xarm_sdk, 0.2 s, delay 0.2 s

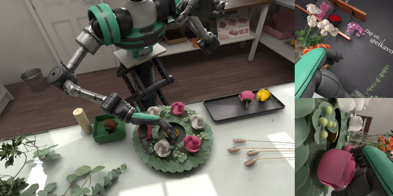R 604 -296 920, 83 -16 -54, 22 97 4, 66, tips 15 6 124, 21 87 125, 4 87 126, -13 86 122, -27 89 109. L 487 -40 1256, 54 -84 -9, -80 -47 -37, 96, tips 15 12 123, 21 -106 124, 4 -106 125, -13 -107 122, -28 -104 102. Camera 892 -459 1428, -68 34 -66, 54 83 -13
right.set_servo_cartesian([604.0, -296.2, 919.7, 175.7, 57.2, 163.8])
right.set_gripper_position(583)
right.move_thumb(15.1, 6.0, 124.1)
right.move_index(21.3, 86.8, 125.5)
right.move_middle(3.9, 86.8, 125.6)
right.move_ring(-13.0, 86.4, 121.7)
right.move_little(-27.3, 89.3, 109.1)
left.set_servo_cartesian([486.7, -39.6, 1255.9, -103.8, -67.4, -134.3])
left.set_gripper_position(850)
left.move_thumb(15.0, 12.0, 123.1)
left.move_index(21.1, -105.6, 124.2)
left.move_middle(4.0, -106.2, 125.3)
left.move_ring(-12.6, -106.9, 121.5)
left.move_little(-28.1, -104.4, 102.2)

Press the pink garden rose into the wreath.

right.set_servo_cartesian([595.1, -293.8, 931.0, 175.4, 57.4, 163.5])
right.set_gripper_position(561)
right.move_thumb(15.1, 8.3, 124.1)
right.move_index(21.3, 87.0, 125.5)
right.move_middle(3.8, 87.3, 125.6)
right.move_ring(-12.9, 86.1, 121.7)
right.move_little(-27.3, 88.2, 109.2)
left.set_servo_cartesian([487.0, -39.8, 1255.8, -103.9, -67.4, -134.3])
